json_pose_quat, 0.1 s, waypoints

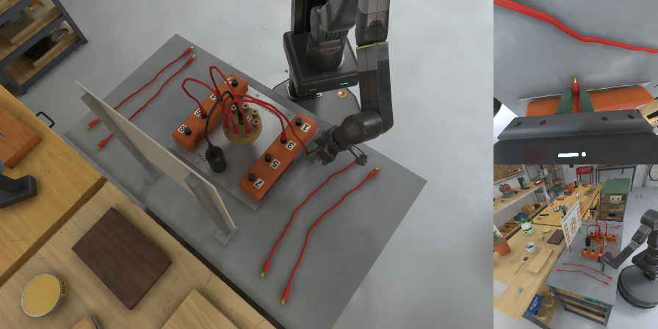R 533 -182 35, -17 -47 -87, 77 -62 18, 14. Base. Camera 970 -370 981, -43 -2 -90, 17 98 -10
{"arm": {"position": [0.533, -0.182, 0.035], "rotation": [0.184, 0.880, 0.398, -0.181], "gripper": 0.014}, "base": [0.000, 0.000, 0.000]}

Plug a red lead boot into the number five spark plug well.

{"arm": {"position": [0.533, -0.182, 0.043], "rotation": [0.181, 0.881, 0.397, -0.183], "gripper": 0.000}, "base": [0.000, 0.000, 0.001]}
